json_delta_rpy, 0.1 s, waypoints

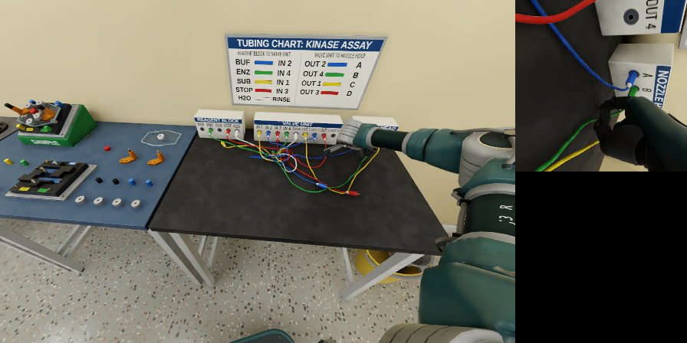R 547 -575 32, -43 -57 -70, 87 -48 -14, 0, tips 33 78 94, 29 110 122, 5 40 64, -10 37 59, -22 37 54. Base. Head -14 46. Camera 132 -25 537, 67 -17 -72, -24 -97 0

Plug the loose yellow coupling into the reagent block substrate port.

{"arm": {"position": {"x": -1.2, "y": -5.6, "z": -0.1}, "rotation": {"roll": 0.3, "pitch": -0.1, "yaw": 0.1}, "thumb": {"thumb_x": -0.1, "thumb_y": 0.2, "thumb_z": 0.5}, "ring": {"ring_x": -0.1, "ring_y": 0.3, "ring_z": 0.6}, "little": {"little_x": 0.6, "little_y": 0.1, "little_z": 0.8}}, "base": {"forward": 0.3, "left": 0.0, "turn_left": 0.0}, "head": {"pan": -0.2, "tilt": 0.0}}
